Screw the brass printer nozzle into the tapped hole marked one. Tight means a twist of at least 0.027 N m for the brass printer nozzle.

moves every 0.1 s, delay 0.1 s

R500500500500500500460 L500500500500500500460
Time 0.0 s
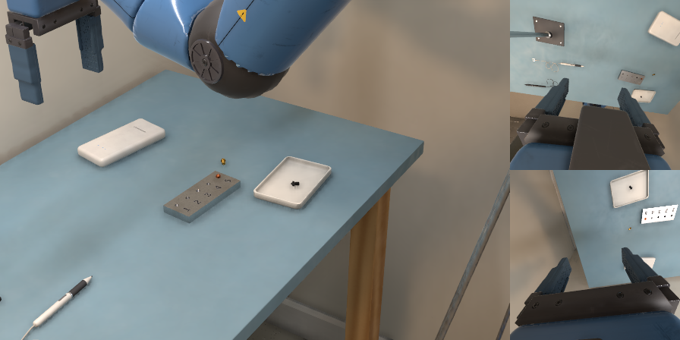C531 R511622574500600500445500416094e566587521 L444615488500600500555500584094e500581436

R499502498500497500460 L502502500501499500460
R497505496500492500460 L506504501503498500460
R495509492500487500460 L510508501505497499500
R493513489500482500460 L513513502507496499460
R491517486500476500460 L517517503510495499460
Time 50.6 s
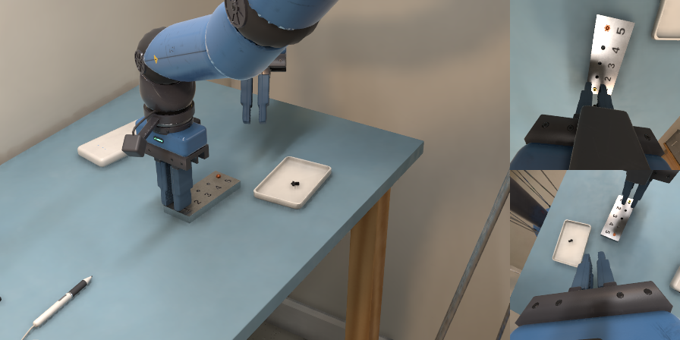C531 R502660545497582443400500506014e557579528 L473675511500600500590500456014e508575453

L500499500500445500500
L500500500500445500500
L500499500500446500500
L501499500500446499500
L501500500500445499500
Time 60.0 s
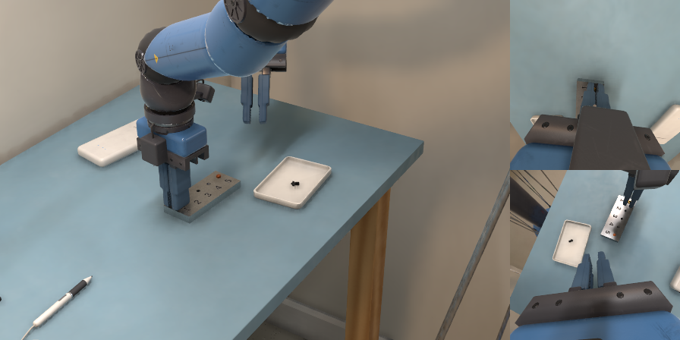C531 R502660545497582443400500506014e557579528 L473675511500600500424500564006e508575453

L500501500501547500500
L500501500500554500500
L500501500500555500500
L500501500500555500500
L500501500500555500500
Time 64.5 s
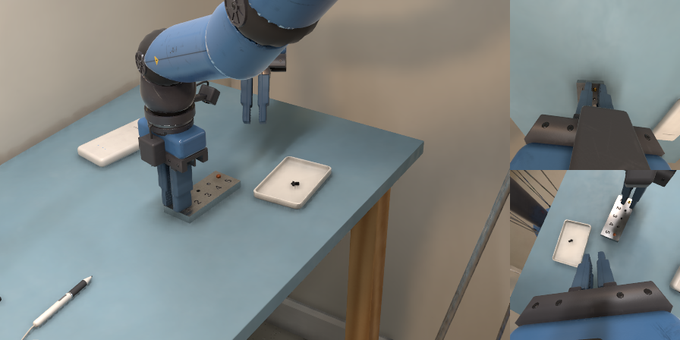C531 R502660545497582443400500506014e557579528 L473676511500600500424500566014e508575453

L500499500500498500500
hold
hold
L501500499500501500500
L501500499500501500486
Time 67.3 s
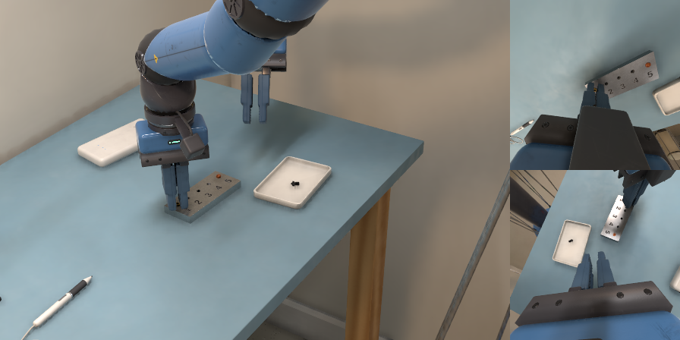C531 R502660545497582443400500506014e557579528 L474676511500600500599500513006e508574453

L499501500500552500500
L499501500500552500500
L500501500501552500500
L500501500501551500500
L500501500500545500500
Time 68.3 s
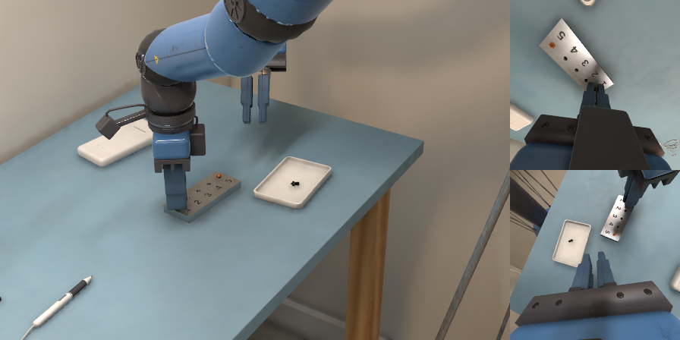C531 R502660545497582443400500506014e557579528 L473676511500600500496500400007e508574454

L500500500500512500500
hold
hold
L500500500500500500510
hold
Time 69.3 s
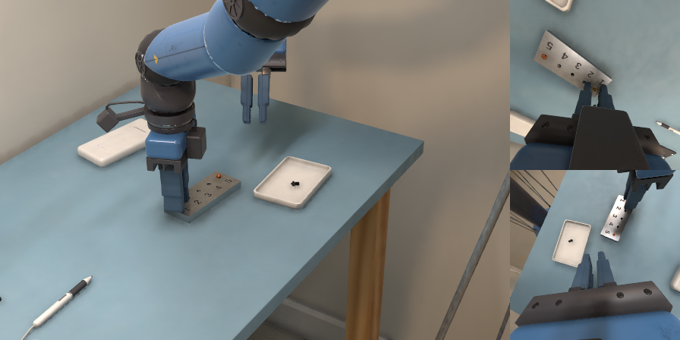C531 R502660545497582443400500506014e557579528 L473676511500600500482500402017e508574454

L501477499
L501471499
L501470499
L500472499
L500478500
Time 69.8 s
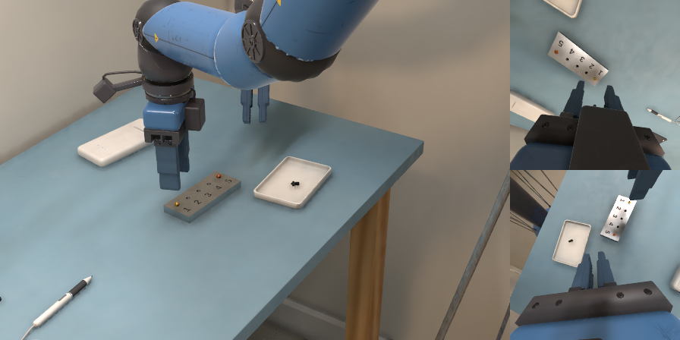C531 R502660545497582443400500506014e557579528 L473663511500600500482500402040e513582445

L500485500
L500493500
L500498500
hold
hold
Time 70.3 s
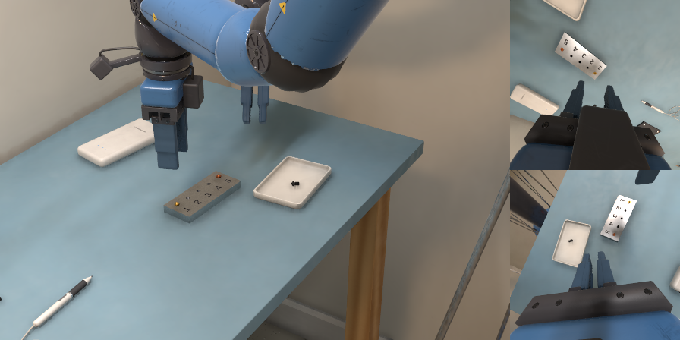C531 R502660545497582443400500506014e557579528 L473656511500600500482500402040e514584444

hold
hold
hold
hold
hold
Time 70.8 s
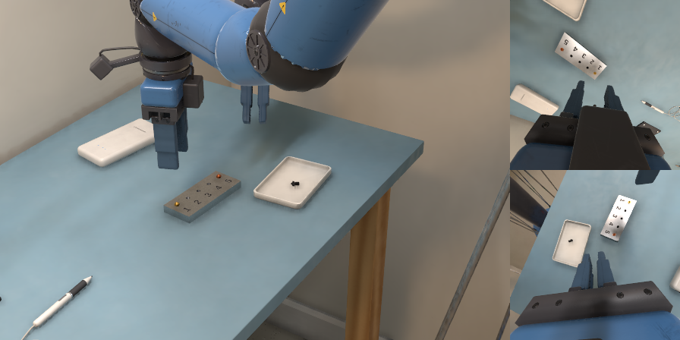C531 R502660545497582443400500506014e557579528 L473656511500600500482500402040e514583444

hold
hold
hold
hold
hold
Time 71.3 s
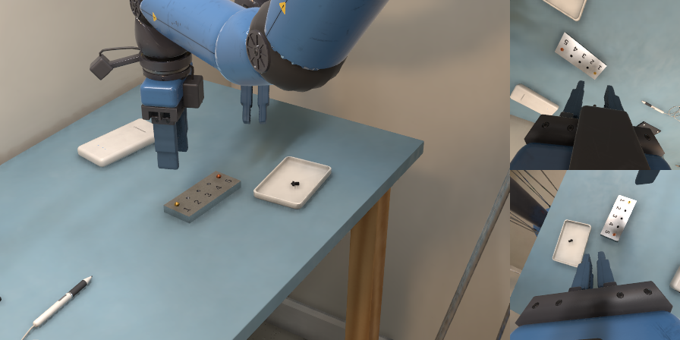C531 R502660545497582443400500506014e557579528 L473656511500600500482500402040e514583444

done
